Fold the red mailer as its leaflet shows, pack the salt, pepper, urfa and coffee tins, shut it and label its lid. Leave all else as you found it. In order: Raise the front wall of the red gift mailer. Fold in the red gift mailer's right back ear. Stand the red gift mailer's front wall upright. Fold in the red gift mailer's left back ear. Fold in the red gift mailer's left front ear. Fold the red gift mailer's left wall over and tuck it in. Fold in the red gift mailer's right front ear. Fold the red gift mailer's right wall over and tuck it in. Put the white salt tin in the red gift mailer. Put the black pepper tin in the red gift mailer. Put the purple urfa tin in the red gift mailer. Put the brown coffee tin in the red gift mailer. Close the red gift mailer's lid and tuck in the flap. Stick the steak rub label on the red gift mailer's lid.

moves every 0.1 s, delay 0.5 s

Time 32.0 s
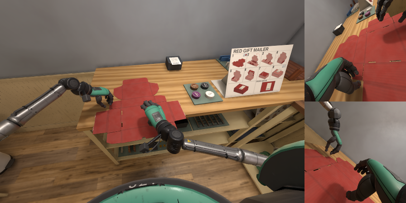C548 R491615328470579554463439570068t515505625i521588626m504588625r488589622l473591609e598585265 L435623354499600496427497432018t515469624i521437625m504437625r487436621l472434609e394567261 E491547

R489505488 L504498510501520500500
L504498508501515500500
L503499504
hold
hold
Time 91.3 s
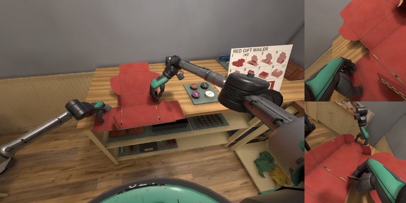C548 R507620366499599485402496479000t515539624i521552625m504553625r488553622l472552610e564554310 L431631340500600500511499401051t515484624i521416626m504420625r488417622l473414610e387570245 E491547

R499504492513505499500 Lt500503501
R499506488517506499500
R499507487518506499500 Lt500503501
R499509487519507499500 Li500501500
R498510488519508500500e532495485
R498511489518508501500e526495487 Lt500504500
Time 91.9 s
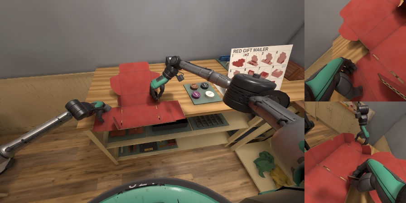C548 R507620365500600491402499481000t515539624i521552625m504553625r488553622l472552610e568554309 L432632340501600500511500401053t515485624i521417625m504418625r488417622l473414610e387571245 E491547

R499512490518507501500
R499514490518508502500
R499515491517508502500
R498516492517508503500m500497499r500496498l499498499
R498515494517507503500
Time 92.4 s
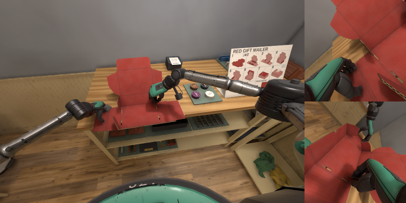C548 R506622360503597524400504492000t515539624i521552625m504553625r488553622l472552610e589554302 L431632340501600499511499401052t515484624i521416625m504418625r488417622l473414610e387571245 E491547

R499514497511505503500
R501512501504503501500
R501511503
R501512503
R502513503
